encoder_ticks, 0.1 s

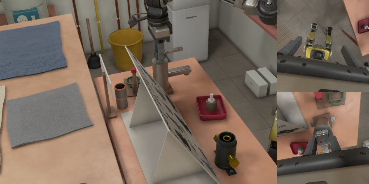R joints 45 106 -38 101 103 -96 47, 298 -526 156, 0 0 -100, -72 -69 0, 32. L joints 149 17 -97 94 -34 98 -103, 278 17 364, 0 0 -100, 0 -100 0, 110. Torso joints 377. Base. Camera 1319 50 855, -67 -45 -59, -51 86 -8
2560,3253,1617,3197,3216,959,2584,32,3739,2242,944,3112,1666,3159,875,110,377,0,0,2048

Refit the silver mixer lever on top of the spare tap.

2557,3256,1595,3202,3214,983,2582,22,3739,2240,944,3111,1666,3159,874,110,377,0,0,2048
